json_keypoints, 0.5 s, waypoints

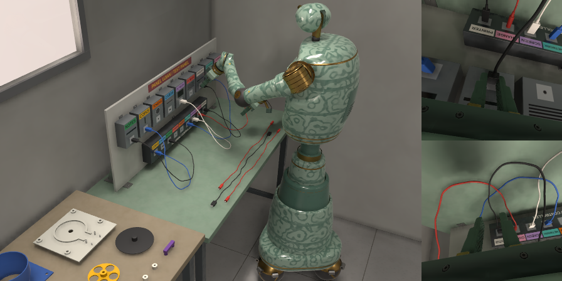R 390 -56 128, 64 -1 -77, 0 100 -1, 28. L 617 -19 260, 63 0 -77, 1 100 0, 17. Base. Camera -441 2050 1290, 38 -77 -51, -90 -44 0
{"right": {"points": [313.4, -54.7, 220.3, 390.0, -79.7, 128.2, 390.2, -32.0, 127.8]}, "left": {"points": [541.3, -18.9, 353.3, 617.4, -0.8, 260.4, 617.1, -37.5, 260.3]}, "base": [0.0, 0.0, 0.000]}

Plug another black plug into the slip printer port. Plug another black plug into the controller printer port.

{"right": {"points": [315.9, -55.1, 218.8, 392.2, -80.2, 126.5, 392.5, -32.5, 126.1]}, "left": {"points": [547.3, -18.5, 351.6, 625.1, -8.7, 260.3, 625.0, -28.7, 260.2]}, "base": [0.3, 0.0, 0.000]}
